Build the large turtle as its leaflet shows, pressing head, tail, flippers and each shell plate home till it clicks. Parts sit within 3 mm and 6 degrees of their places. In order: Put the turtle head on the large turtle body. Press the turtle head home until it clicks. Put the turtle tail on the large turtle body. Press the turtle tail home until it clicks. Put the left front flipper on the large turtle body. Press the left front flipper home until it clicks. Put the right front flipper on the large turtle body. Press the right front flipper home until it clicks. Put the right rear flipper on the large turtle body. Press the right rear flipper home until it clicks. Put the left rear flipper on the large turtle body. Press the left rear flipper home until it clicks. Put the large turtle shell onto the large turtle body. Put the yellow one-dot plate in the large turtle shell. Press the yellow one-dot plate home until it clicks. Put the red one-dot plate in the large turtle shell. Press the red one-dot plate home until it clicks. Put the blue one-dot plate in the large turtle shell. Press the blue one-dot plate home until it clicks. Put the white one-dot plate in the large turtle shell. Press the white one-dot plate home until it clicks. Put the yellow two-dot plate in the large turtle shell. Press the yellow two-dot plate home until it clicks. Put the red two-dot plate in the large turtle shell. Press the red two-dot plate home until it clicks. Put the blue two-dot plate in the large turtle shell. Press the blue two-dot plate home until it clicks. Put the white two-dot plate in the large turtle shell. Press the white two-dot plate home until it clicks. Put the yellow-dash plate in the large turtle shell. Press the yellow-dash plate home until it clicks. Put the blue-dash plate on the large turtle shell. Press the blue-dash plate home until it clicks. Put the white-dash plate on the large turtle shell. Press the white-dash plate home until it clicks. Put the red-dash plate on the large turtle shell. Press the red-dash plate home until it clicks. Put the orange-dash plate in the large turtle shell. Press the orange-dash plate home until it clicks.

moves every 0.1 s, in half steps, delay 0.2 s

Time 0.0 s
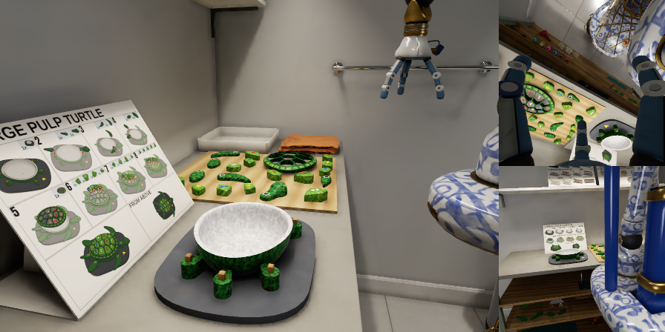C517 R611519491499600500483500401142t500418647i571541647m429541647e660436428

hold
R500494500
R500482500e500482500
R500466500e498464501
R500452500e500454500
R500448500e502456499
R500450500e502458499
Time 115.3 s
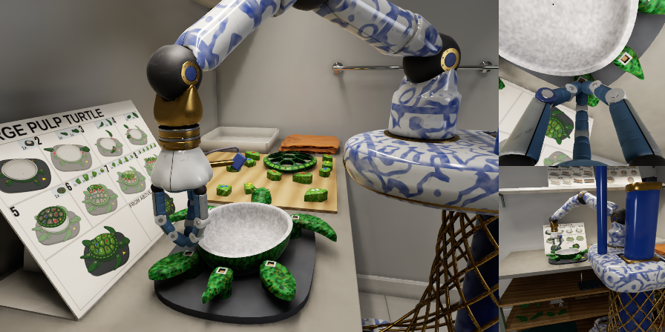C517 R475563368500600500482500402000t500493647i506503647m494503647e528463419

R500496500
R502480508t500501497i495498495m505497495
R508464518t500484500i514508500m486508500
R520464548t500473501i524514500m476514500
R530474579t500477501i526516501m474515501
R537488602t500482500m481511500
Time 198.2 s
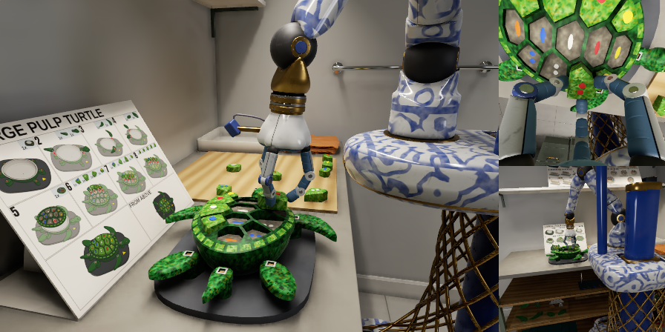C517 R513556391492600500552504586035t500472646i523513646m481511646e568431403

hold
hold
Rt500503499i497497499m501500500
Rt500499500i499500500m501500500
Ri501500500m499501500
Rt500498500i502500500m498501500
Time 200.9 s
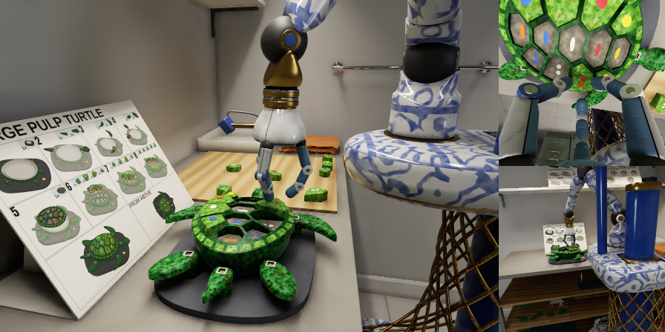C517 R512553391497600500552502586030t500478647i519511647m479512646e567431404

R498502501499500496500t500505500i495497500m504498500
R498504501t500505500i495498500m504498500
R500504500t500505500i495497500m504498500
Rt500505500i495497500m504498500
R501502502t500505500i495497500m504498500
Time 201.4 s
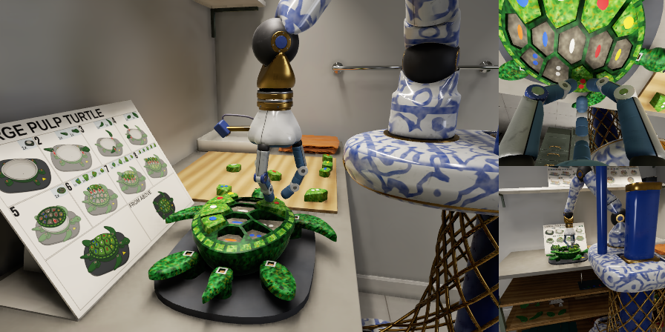C517 R511553390500600500552500586016t500485647i513507647m484510646e565432404

R500504500t500505500i495497500m504498500
R500504500t500505500i495497499m504498500
R500512500t500505500i495497499m504497500
R501520502t500504500m504497500
R500524500m504497500
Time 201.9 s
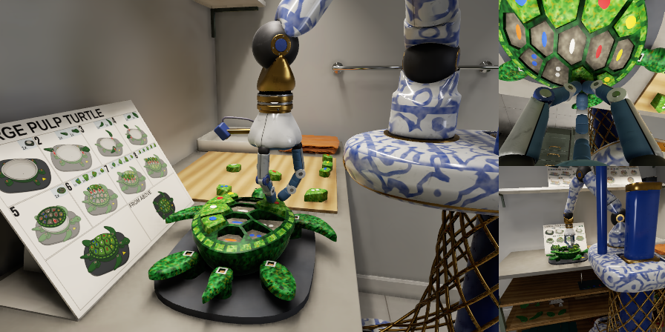C517 R511554390500600500552500586003t500492647i507504647m489507646e565432403

R501530502m504497500
R503530501m505497500
R503526501t500505497i494494496m507496496
R503508501t500515491i481487486m519489486
R501490502t500524483i470481474m530483473
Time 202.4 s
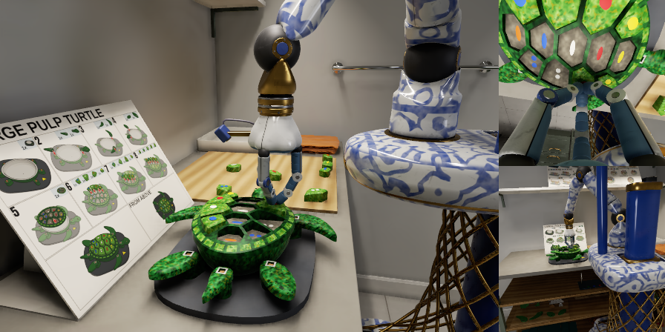C517 R511555390498600499552502586000t500495647i506505647m492505648e564432403

R501486502t500527481i468480470m532482470
Rm531482471
hold
hold
R499484504t500525482i470480471m530482472
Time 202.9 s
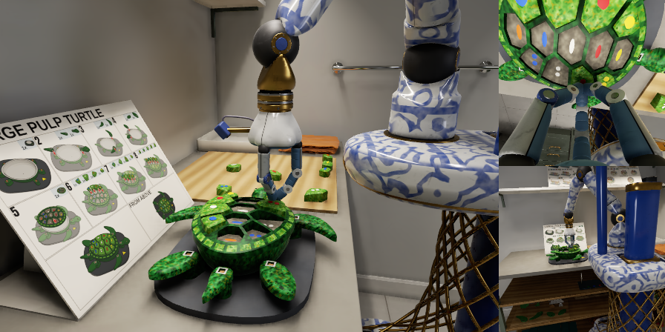C517 R511554390500600500552500586000t500496646i504505646m494504646e565432404

R495470512500498500500t500514489i480486482m520488482
R490472528500492500500t500492498i503499496m499501496
R481484546500482500500t500480500i519509500m483510500
R473502566502464499500i521511502m481512502
R469514579503446501500t500481502
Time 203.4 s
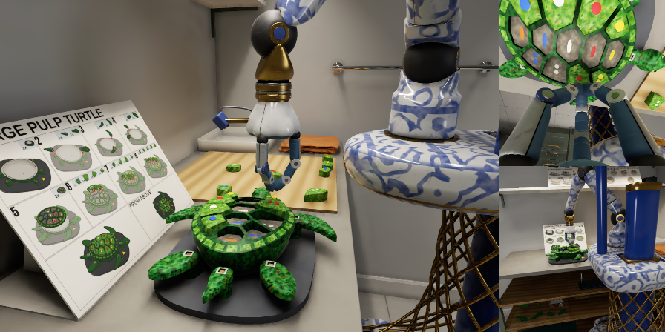C517 R510549394500600500548500588000t500492644i506504644m492503644e566429408

R466522589503432501500
R466522589503424501500t500495501m497502500
R466522584503422501500
R468524582504420501500
R470524581504420501500
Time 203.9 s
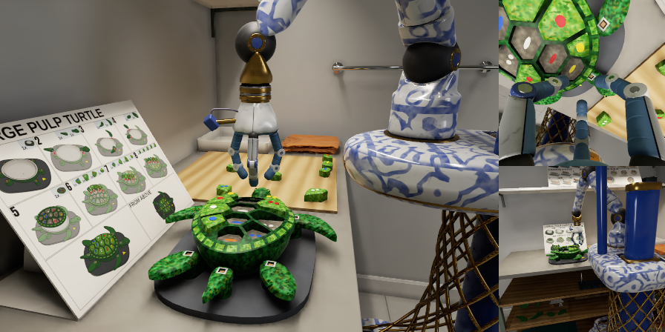C517 R501553415498600502496498600043t500471646i525515647m475515647e555430420

R470522577504422501500
R469522579504422501500
R468522582504420501500
R467524586506420500500
R466526589506422498500
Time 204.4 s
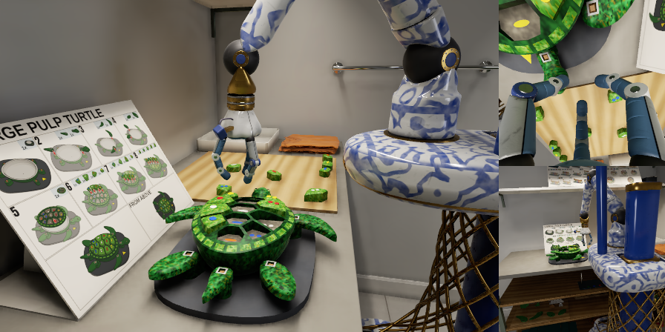C517 R492559436496600504432494573043t500471647i525515647m475515647e545434434

R464528589506430498500
R466530584504440501500
R477532560503462501500
R488532535
R496520514500496500500
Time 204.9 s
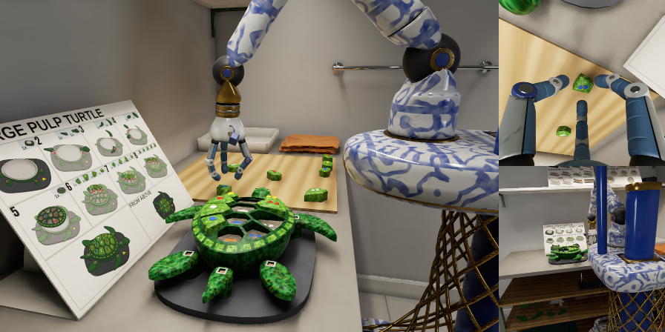C517 R483567459494600505402493520043t500471647i525515647m475515647e537442450

hold
R500500500
hold
R500502500502502499500
R499512498502510499500
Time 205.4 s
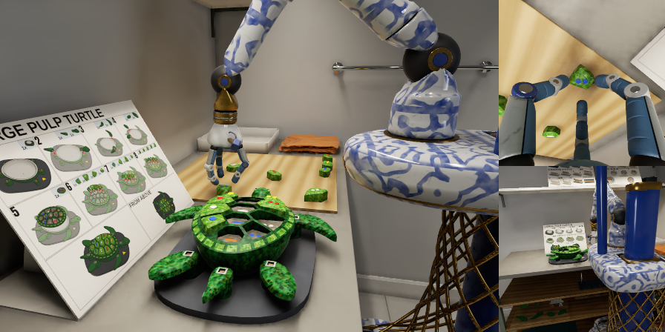C517 R482570461494600505402493516043t500471647i525515647m475515647e536444452

R499524496501516502500
R499532496501514502500
R502530499500506500500
R500518500
hold
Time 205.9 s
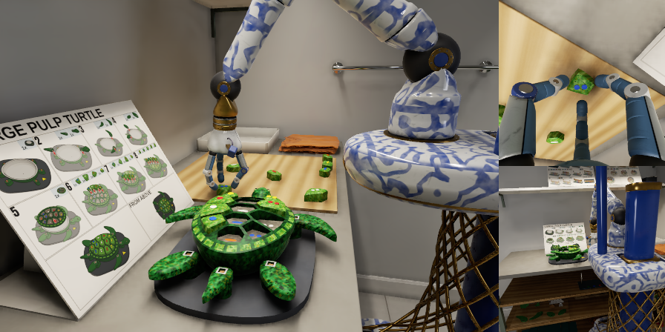C517 R482575461494600507403492525043t500471647i525515647m475515647e533447450

hold
hold
Rt500506500i495496500m505497500
Rt500511500i491494500m509494500
Rt500503499i495497498m504498499
Rt500501500i498499500m501499500
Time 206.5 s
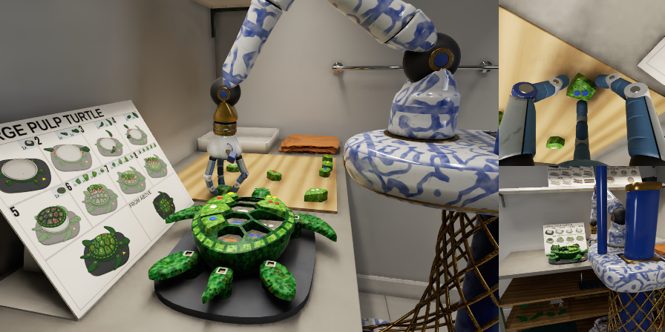C517 R482577461494600506403492524038t500474647i524514647m476514647e532448450

Rt500502499i496498499m503498499
Rt500507498i492496497m508496497
Rt500508497i490494496m510495496
hold
R500486500
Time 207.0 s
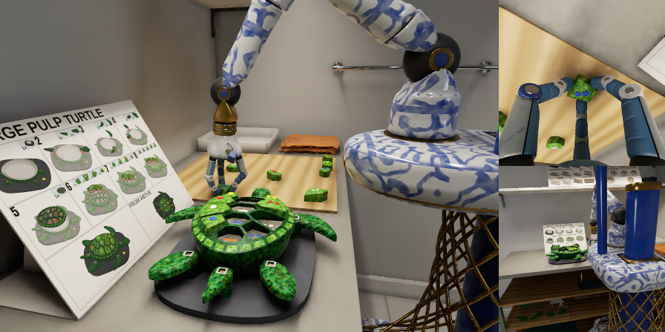C517 R482577461494600506403492524028t500479646i519511647m480511646e532448450

R500462500t500506498
R502440499500502500500i491496496
R501428497500506500500
R503432489500508500500
R505442475500510500500
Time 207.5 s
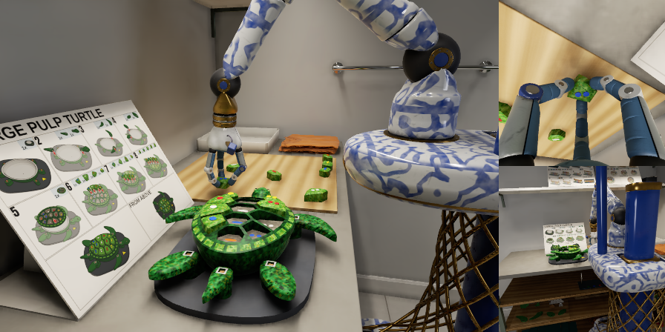C517 R482568461494600506404492525027t500479646i519511646m480511646e538441449

R507454458499510498500
R511464442499512498500
R515472424500514500500
R522480405500518500500
R523484390500522500500
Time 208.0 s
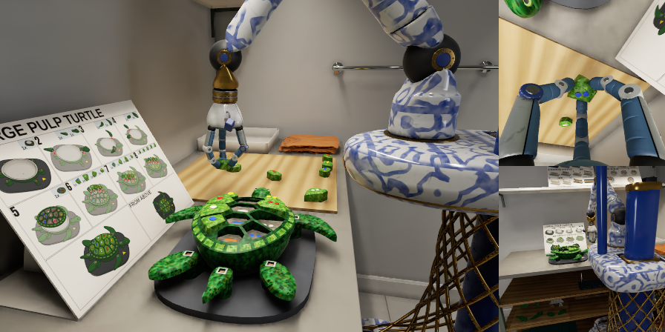C517 R484555451495600507407493535027t500479646i519511646m480511646e545434441

R523488383500524500500
R524488381500524500500
R525488383499526498500
R523486383499526498500
R523486383500524500500
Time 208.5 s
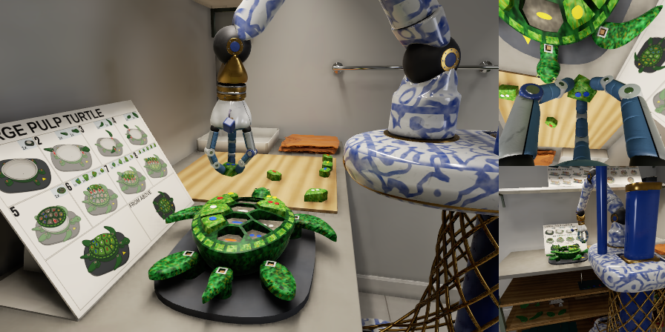C517 R491551422496600508415492553027t500479646i519511646m480511646e551432425

R524488381500524500500
R524488381500524500500
R524488387500520500500
R524488391498518501500
R520498405498514501500
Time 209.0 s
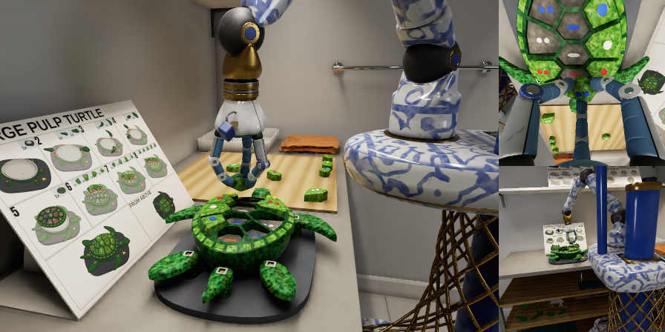C517 R498548391498600509429492570027t500479646i519511646m480511646e556434410

R513512429500510500500
R508526453500506500500
R505536475
R503534491
hold
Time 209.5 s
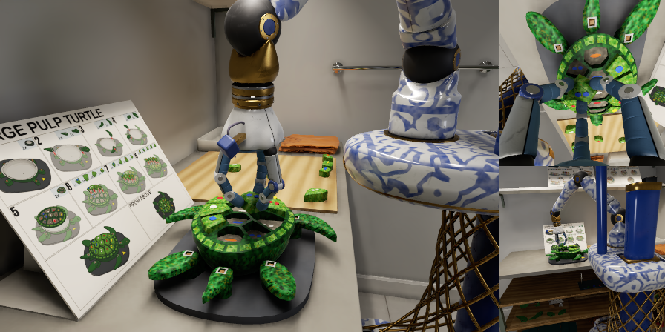C517 R502551371499600509436492577027t500479646i519511646m480511646e557440400

hold
hold
hold
R503502497500502500500
R504506494498504501500
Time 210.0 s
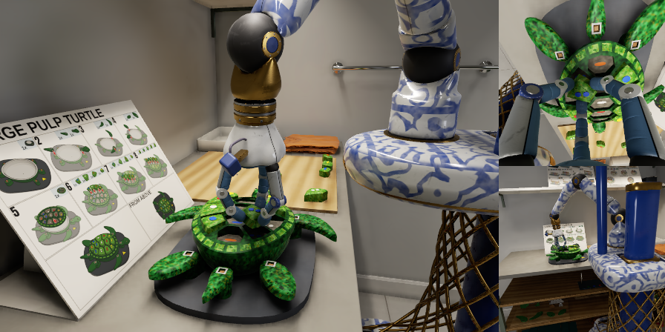C517 R502554371499600509436493577027t500479646i519511646m480511646e556440400

R504512494
R502514499
R499512503
R496508506
R497504503
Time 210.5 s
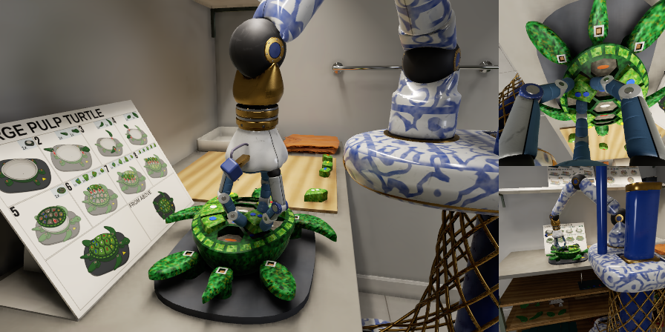C517 R503557370499600508438493578027t500479646i519511646m480511646e556442399

R499504503
R500502500
hold
hold
Rt500505499i493497498m507497498
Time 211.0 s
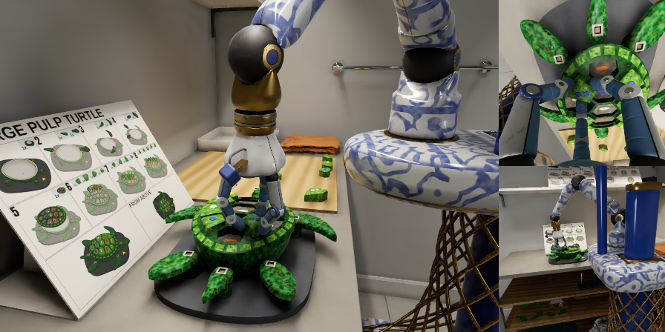C517 R502558371499600508437493578027t500479646i519511646m480511646e555442399

Rt500502499i498499499m502499499
Rt500499500i501500500m499500500
Rt500498500i501501500m499501500
Rt500498500i501501500m499501500
Rt500498500i502501500m498501500
Rt500497500i502501500m498501500
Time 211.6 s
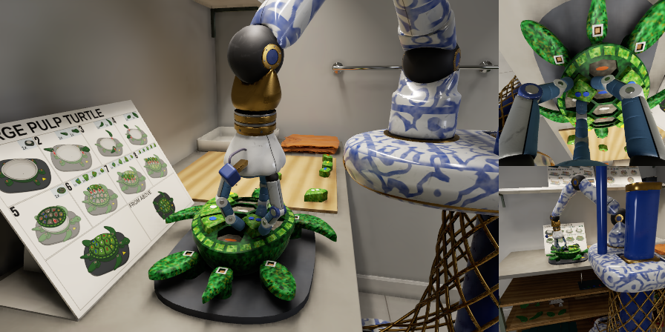C517 R502558371499600508437493578032t500477646i520512647m478512647e555442399

Ri503501500
Rt500497500i502501500
hold
R500498500i501501500
R500490500
R500484500
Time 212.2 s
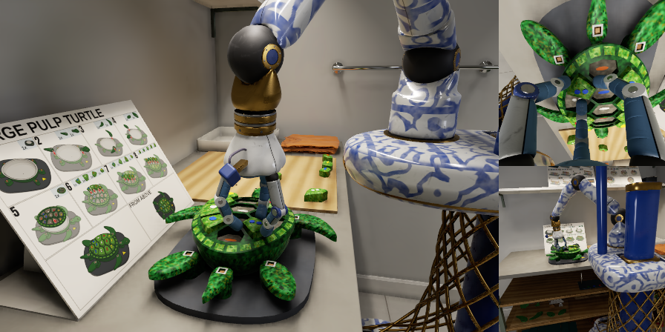C517 R502558371499600508437493578038t500473646i523513647m476513647e555442399

R501488502m500501500
hold
R500498500
hold
Rt500502500i497498500m503498500
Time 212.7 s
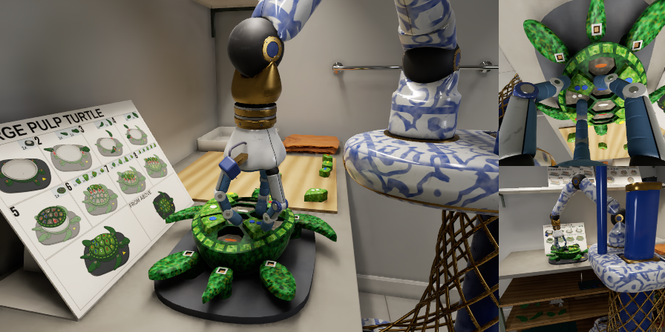C517 R503555371499600508437493578039t500473646i524514647m477514647e556441399

R501490502497500499500t500505500i495497500m504497500
R501480502496500499500m504497500
R501484502496500499500t500505500i495497500m505497500
R501494502496502499500t500505500i495497500m505497500
R501502502495502497500t500505500i495497500m505497500
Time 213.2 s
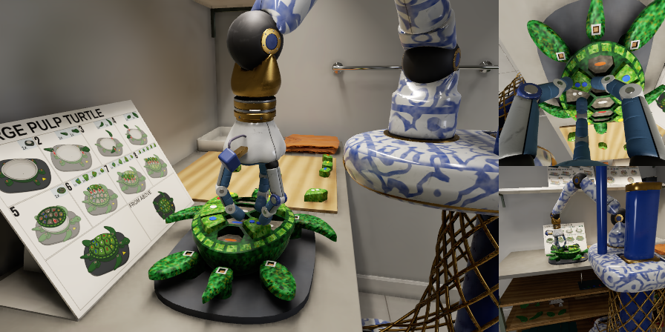C517 R503553371499600506437495578030t500477646i520511647m480511647e556440401

R501502502493500498500t500505500i495497500m505497500
R501502502t500505500i495497500m505497500
R501502502496500499500t500505500i495497499m505497499
R501504502t500505500i495497499m505497499
R501502502498500501500t500505500i495497500m505497500
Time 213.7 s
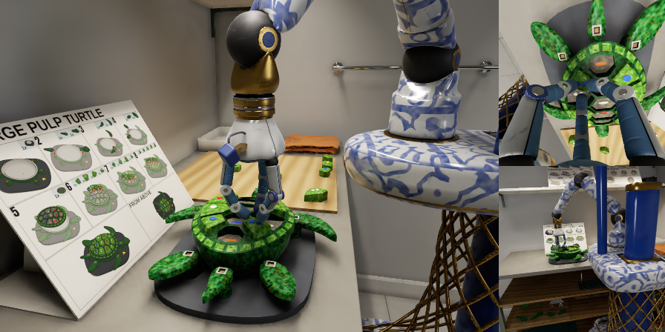C517 R503553371500600501438499578012t500486646i512507647m488507647e555438403

R502502499t500505500i496498500
R502502499t500505500i496498500m504498500
R500504500t500505500i495497500m505497500
R500504500t500502499i499499499m502499499
R500512500t500504498i494497497m506497497
